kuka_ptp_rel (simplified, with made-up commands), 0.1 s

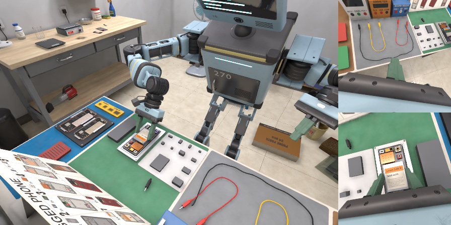R joints 113 42 -88 107 -124 78 69, 600 -186 891, 52 -1 -86, -1 -100 0, 57. L joints 94 81 -41 134 86 -74 -152, 457 305 1042, 58 -27 -77, -44 -90 -1, 0. Torso joints 373. Base. Camera 984 209 1452, -63 -44 -64, -57 82 0

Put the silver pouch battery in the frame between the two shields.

R: PTP_REL {A1 -0.07, A2 -0.03, A3 -0.03, A4 -0.09, A5 -0.07, A6 -0.09, A7 -0.02}
R: GRIP(53.4)
